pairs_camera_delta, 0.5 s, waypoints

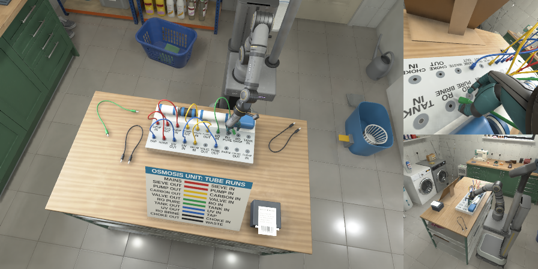R 162 -18 1255, 23 54 81, -91 42 -2, 17, tips 13 18 105, 13 60 105, 6 36 62. Base. Camera 1191, 2 -45 -89

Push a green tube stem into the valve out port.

position x=-1 y=-1 z=+11 rotation rx=-0.1 ry=+0.1 rz=+0.0 grip=-3 thumb thumb_x=+0 thumb_y=+4 thumb_z=+0 index index_x=+0 index_y=-2 index_z=+0 middle middle_x=+0 middle_y=+0 middle_z=+0
